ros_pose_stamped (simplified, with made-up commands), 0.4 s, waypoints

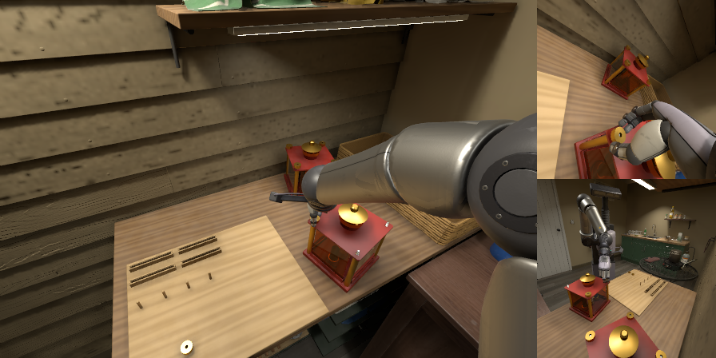R 546 -127 157, 0 -1 -100, 93 -37 0, 24, tips 12 21 104, 20 58 105, 5 57 105, -8 34 54. Base. Camera 137 -3 593, 79 -2 -61, -2 -100 0
pose: {position: {x: 0.5461, y: -0.1268, z: 0.1573}, orientation: {x: 0.826, y: 0.563, z: -0.003, w: 0.001}}
gripper: {position: 0.0244}
thumb: {thumb_x: 0.0117, thumb_y: 0.0207, thumb_z: 0.1042}
index: {index_x: 0.0197, index_y: 0.0580, index_z: 0.1051}
middle: {middle_x: 0.0050, middle_y: 0.0575, middle_z: 0.1052}
ring: {ring_x: -0.0081, ring_y: 0.0337, ring_z: 0.0542}
base: {forward: 0.0000, left: 0.0000, turn_left: 0.000}

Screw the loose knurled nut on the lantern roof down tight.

pose: {position: {x: 0.5463, y: -0.1266, z: 0.1598}, orientation: {x: 0.826, y: 0.563, z: -0.004, w: 0.000}}
gripper: {position: 0.0347}
thumb: {thumb_x: 0.0125, thumb_y: 0.0162, thumb_z: 0.1043}
index: {index_x: 0.0201, index_y: 0.0635, index_z: 0.1055}
middle: {middle_x: 0.0049, middle_y: 0.0636, middle_z: 0.1052}
ring: {ring_x: -0.0082, ring_y: 0.0336, ring_z: 0.0559}
base: {forward: 0.0000, left: -0.0001, turn_left: -0.001}
